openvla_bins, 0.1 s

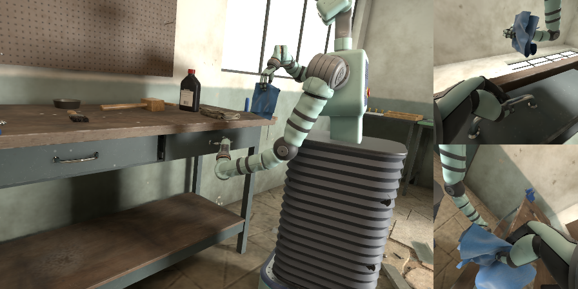R 235 -266 1397, -9 97 23, -73 9 -68, 1, tips 13 31 104, 16 45 105, 4 45 105. L 39 -9 1399, -6 -14 99, -8 99 14, 0, tips 13 -36 103, 17 -44 105, 3 -36 101. Base. Camera 1085, 9 -97 -23

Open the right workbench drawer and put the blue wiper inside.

128 128 128 128 128 128 0 128 128 128 128 128 128 128 128 128 139 132 118 126 128 125 0 128 128 128 128 128 128 128 128 128 128 128 128
